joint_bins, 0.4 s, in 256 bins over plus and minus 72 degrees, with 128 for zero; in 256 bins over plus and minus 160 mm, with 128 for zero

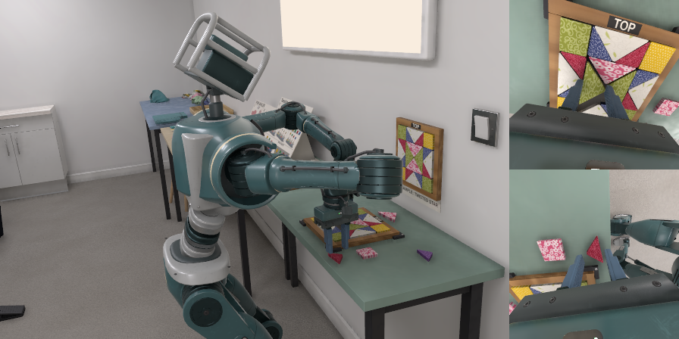R joints 100 53 -115 139 -99 74 -10, 289 -179 39, 0 0 -100, -99 -11 0, 39. L joints 94 15 -103 100 92 -77 84, 404 0 46, 0 0 -100, -1 -100 0, 41. Torso joints 377. Base. Camera -208 -1240 628, 25 92 -29, 96 -28 -8

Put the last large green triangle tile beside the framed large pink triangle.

127 128 127 128 127 127 128 90 127 128 127 128 127 129 128 75 128 128 128 128
